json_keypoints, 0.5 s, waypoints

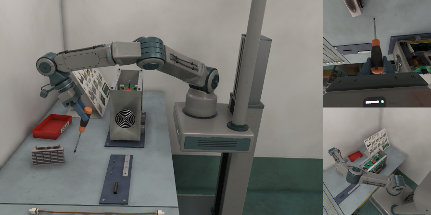R 537 233 183, -52 -1 -85, 0 -100 1, 33. Base. Camera 320 1250 639, -6 -92 -38, -100 4 6
{"arm": {"points": [600.0, 234.2, 285.1, 537.2, 260.0, 182.6, 537.2, 206.8, 183.1]}, "base": [0.0, 0.0, 0.000]}

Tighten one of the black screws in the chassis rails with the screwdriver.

{"arm": {"points": [615.9, 234.2, 268.7, 536.3, 260.0, 178.8, 536.4, 207.9, 178.8]}, "base": [0.7, 0.0, 0.000]}
